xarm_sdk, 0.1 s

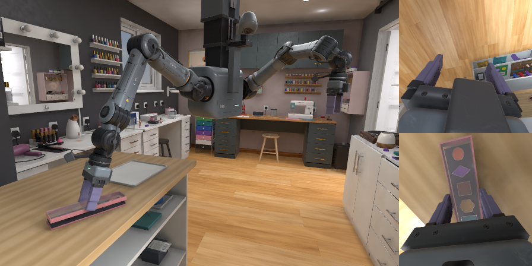R 134 -810 37, -1 -35 -94, -100 7 -2, 58. L 592 49 311, 0 0 -100, 0 -100 0, 94. Base. Camera 865 -1084 401, -67 72 -19, 73 68 2
right.set_servo_cartesian([134.2, -810.5, 36.8, -178.9, -20.4, -94.6])
right.set_gripper_position(524)
left.set_servo_cartesian([592.4, 48.8, 311.5, 180.0, 0.0, 0.0])
left.set_gripper_position(850)
base.move(0.0, 0.0, 0.0)

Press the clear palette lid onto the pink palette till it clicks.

right.set_servo_cartesian([131.4, -809.8, 35.7, -175.4, -21.8, -95.9])
right.set_gripper_position(449)
left.set_servo_cartesian([592.0, 48.7, 311.3, 180.0, 0.0, 0.0])
